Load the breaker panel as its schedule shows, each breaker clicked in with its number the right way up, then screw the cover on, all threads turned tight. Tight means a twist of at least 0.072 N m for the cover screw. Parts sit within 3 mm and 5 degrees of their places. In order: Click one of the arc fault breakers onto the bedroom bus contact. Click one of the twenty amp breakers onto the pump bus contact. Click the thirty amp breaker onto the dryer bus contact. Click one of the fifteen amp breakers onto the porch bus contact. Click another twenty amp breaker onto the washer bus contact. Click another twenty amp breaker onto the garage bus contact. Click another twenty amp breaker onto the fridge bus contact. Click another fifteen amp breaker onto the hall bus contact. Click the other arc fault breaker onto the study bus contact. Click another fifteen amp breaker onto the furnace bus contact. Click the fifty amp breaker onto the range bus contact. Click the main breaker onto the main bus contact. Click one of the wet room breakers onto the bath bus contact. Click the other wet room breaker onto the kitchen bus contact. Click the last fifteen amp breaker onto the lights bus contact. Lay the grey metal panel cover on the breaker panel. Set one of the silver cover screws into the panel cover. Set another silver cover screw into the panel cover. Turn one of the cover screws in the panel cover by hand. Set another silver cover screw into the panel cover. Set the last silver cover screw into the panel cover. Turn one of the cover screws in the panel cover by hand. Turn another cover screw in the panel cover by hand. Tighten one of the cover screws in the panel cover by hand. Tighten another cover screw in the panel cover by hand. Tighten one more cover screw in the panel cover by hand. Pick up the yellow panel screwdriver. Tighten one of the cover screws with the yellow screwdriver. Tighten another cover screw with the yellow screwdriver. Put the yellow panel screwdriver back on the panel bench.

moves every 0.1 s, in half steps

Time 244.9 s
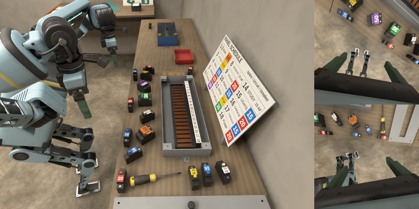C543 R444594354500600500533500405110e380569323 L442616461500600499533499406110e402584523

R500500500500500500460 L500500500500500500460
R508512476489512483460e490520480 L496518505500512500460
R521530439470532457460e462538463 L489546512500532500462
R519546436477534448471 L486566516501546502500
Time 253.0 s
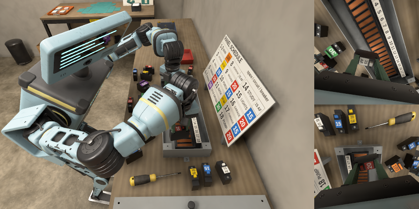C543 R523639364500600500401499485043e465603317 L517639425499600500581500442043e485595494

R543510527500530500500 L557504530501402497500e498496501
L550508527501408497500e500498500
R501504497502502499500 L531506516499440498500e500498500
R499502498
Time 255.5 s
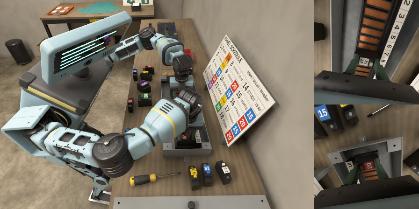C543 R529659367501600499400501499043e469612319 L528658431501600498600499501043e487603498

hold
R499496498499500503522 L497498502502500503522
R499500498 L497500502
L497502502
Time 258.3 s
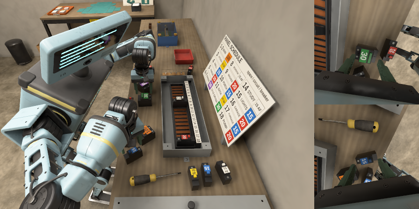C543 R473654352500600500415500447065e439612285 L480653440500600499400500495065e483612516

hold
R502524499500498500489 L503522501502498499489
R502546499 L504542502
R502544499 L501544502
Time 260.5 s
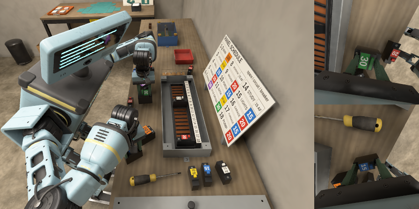C543 R473662352500600500416500446054e439616284 L481654440500600500401500489043e483613515

L541428467502422499500e501440464
L549442462502404499500e502446458
L552460459501398497500
L554474458499396498500
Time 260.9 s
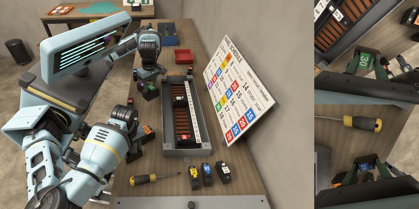C543 R473662352500600500416500446054e439616284 L491641432500600501428500431043e484602507

L555482456499396498500
L556490455501396497500e504472450
L558494454501396497500e503472448
L558496456501396497500e503478446
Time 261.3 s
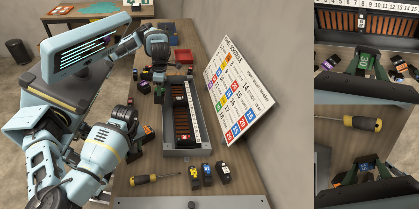C543 R473662352500600500416500446054e439616284 L502639424500600501487501401043e485596496

L558498456499396498500e503484446
L558500456499396498500e503488441
L558498454501398497500e501490435
L558498454501398497500e499492432
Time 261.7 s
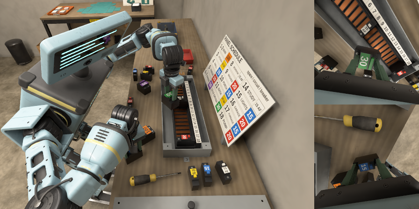C543 R473662352500600500416500446054e439616284 L515639413499600500567501426043e486594483

L556498455500396496500e498494430
L556504457498396497500e500502429
L551508461499404498500e498508430
L532508475500440500500
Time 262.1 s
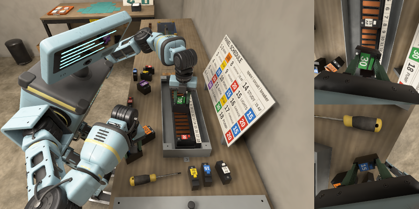C543 R473662352500600500416500446054e439616284 L526639405500600500599500484043e485594468

hold
L500498500
hold
L500498500500500500500
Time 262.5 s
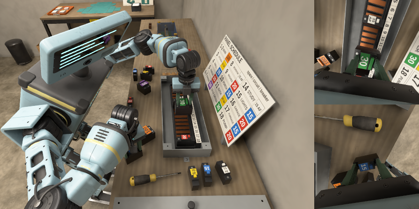C543 R473662352500600500416500446054e439616284 L529640403500600500600500501043e485594465

L500504500
L498530501
L497558502497500499500
L498570501
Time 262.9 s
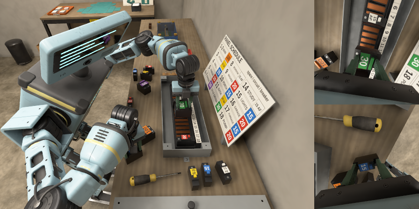C543 R473662352500600500416500446054e439616284 L528646403500600499600500501043e487597468

L500566500
L499554498e508520505
L497540499e506512501
L498530501e504510502
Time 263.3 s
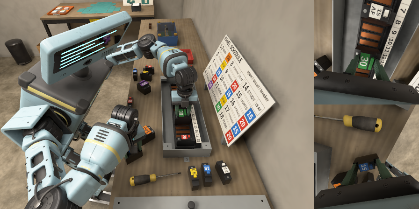C543 R473662352500600500416500446054e439616284 L528657402500600499600500501043e489602469

L500528500e504512502
L498536501e506514501
L498540501
L498522501
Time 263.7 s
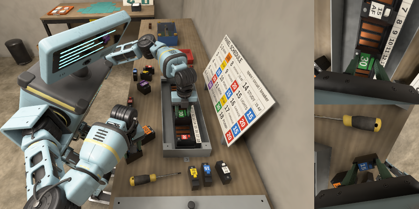C543 R472662352500600500416500446054e439616284 L528658402501600498600499501044e489602469

L498500501
L498496501
L498494501
hold
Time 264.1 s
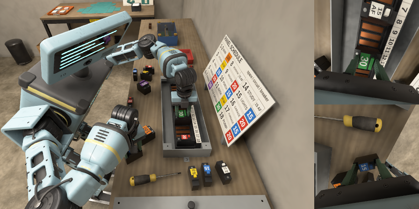C543 R473662352500600500416500446054e439616284 L528658402501600498600499501043e489602470

hold
R500500500500500500478 L498498501501500502522
R500498500 L498502501
hold
R500498500 L499504498
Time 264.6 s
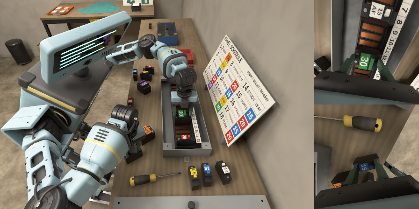C543 R473662352500600500416500446043e439616284 L528659403500600498600500502065e489602470

R500496500
L499496503501502502500
R500492500 L505470518500508500500
R500484500 L510446541500518500500
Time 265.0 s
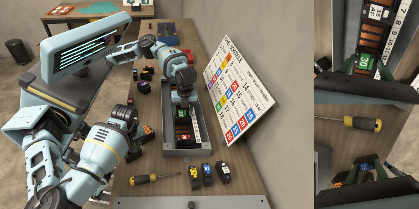C543 R473662352500600500416500446043e439616284 L528658403500600499600500500065e489601471

R500464500 L517452579500538500500e495478563
R501442502500498500500 L523478611500556500500e498492589
R507414507500496500500 L528492627500564500500e496506602
R514400517500486500500 L528500629501566502500e493514597
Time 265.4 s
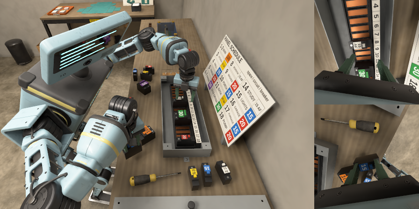C543 R473649353500600500417500445043e440610286 L533650425500600498593499464065e488599488

R537424543500454500500 L528502629501566502500e487514591
R562462572499418498500 L529502628500566500500e484514583
R576488589499402498500 L531500630500566500500
R577498591500398500500e572484587 L531500630501566502500
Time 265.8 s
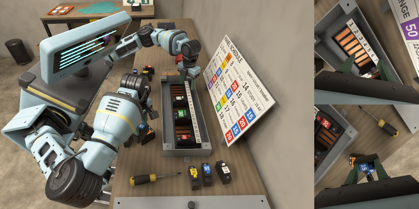C543 R483639363500600500446500416043e454605299 L539650449500600498570499428065e484603507

R576502589500398500500e561482589 L529500628502566499500
R576500589501398497500e559496593 L527500628502568499500
R577500591501398497500e556504599 L527500628500568500500
R579502590501398497500e549508604 L529500628501566502500
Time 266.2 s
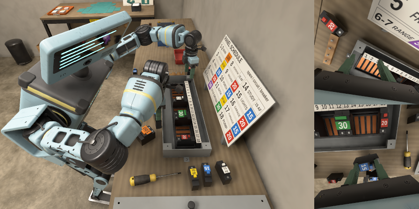C543 R501638385499600500528500404043e467604320 L545650480500600499521499402065e480607519

R576502587501402497500e541510605 L528500622503564501500
R573502581501406497500e531508604 L526502616502560499500
R569500579501410497500e521502608 L522508598500552500500
R567500576501412497500 L516516577500544500500
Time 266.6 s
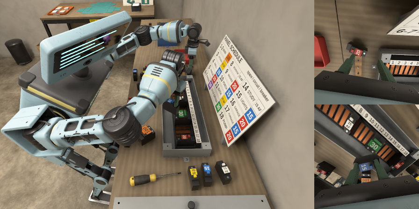C543 R516638403499600500583501444043e474605343 L551651505500600499479499402065e477609524

R564506571501416497500 L512520552502534499500
R556512562501426497500 L506510525
R535510537501454497500
R515504512499482498500
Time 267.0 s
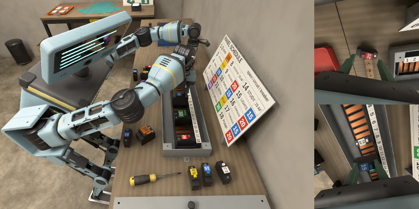C543 R527640416499600500600501492043e474606364 L552653512500600500465500407065e477611525

hold
hold
hold
L503524501500500500489
